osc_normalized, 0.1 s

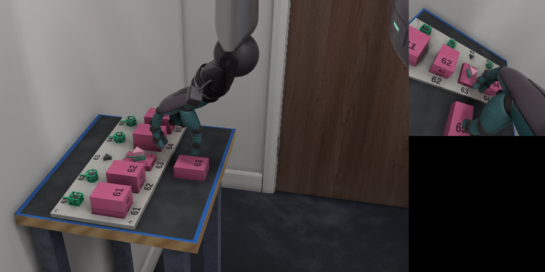R 505 4 55, 0 -1 -100, 97 -22 1, 58, tips 15 9 124, 23 82 125, 7 83 125, -10 40 66, -22 39 59. Base. Camera 260 761 572, 21 -82 -53, -97 -24 -1

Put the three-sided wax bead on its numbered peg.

[0.050, 0.001, -0.006, -0.005, -0.011, -0.141, 0.22, 0.000, 0.020, 0.000, -0.003, -0.025, 0.000, 0.000, -0.029, 0.000, 0.000, 0.000, 0.000, 0.000, 0.000, 0.000, 0.000, 0.000, 0.000]
